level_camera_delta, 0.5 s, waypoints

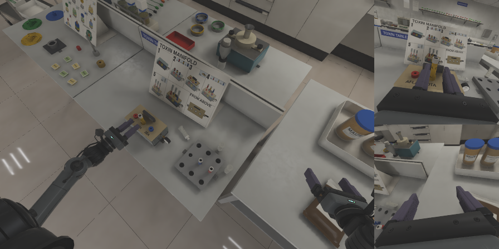R 441 557 92, 24 58 78, 96 0 -30, 94. L -247 696 357, 66 7 74, 75 0 -67, 32. Base. Head 29 63. Camera 836, 0 89 46, 100 0 0

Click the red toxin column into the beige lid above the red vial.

R500500500500500500500 L667517393479522527510 B500500500 E501500
